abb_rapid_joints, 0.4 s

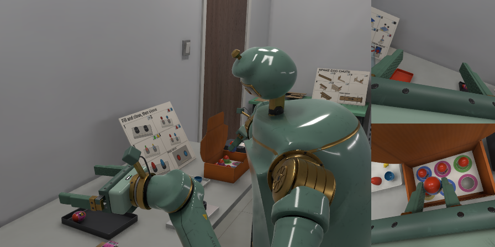R joints -28 27 95 112 114 -117 20, 165 -662 128, 55 -21 -81, -44 -90 -7, 32. L joints 35 50 -2 141 54 -65 -124, 553 247 323, 94 -35 -7, -34 -93 13, 110. Torso joints 200. Base. Camera 336 1022 650, 2 -97 -24, -100 -3 2
T_ROB_R: MoveAbsJ [-28.5,27.2,94.5,112.2,114.1,-117.2,19.8], vmax, fine, tool0;
T_ROB_R: g_MoveTo 32.4;
T_ROB_L: MoveAbsJ [35.4,49.9,-2.1,140.6,54.5,-65.5,-124.0], vmax, fine, tool0;
T_ROB_L: g_MoveTo 110.0;
Set_torso [199.9];
Set_base [0.0,0.0,0.0];

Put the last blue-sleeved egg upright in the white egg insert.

T_ROB_R: MoveAbsJ [-19.6,23.2,93.2,108.4,104.0,-116.7,6.2], vmax, fine, tool0;
T_ROB_R: g_MoveTo 29.4;
T_ROB_L: MoveAbsJ [35.3,49.8,-2.1,140.5,54.3,-65.5,-124.0], vmax, fine, tool0;
Set_base [0.0,0.1,0.0];
